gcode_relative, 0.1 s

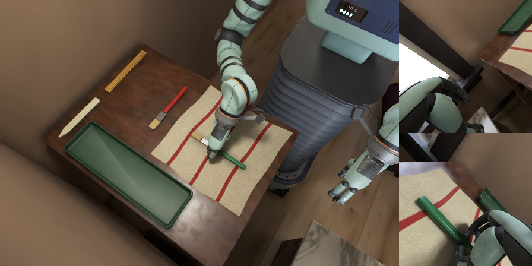R 476 -147 1, 0 0 -100, 100 0 0, 6, tips 15 25 91, 15 49 92, 5 38 53. L 430 144 131, 0 0 -100, -100 -1 0, 42, tips 13 -12 104, 18 -66 105, 4 -67 105. Base. Camera 742 -34 703, -37 -24 -90, -58 82 2

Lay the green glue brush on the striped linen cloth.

T1 G91 G1 X0.0 Y0.0 Z0.0 A0.0 B0.0 C0.0 S8.9
T1 M100 (thumb) 0.0 -1.4 0.2
T2 G91 G1 X0.0 Y0.0 Z0.0 A0.0 B0.0 C0.0 S42.2
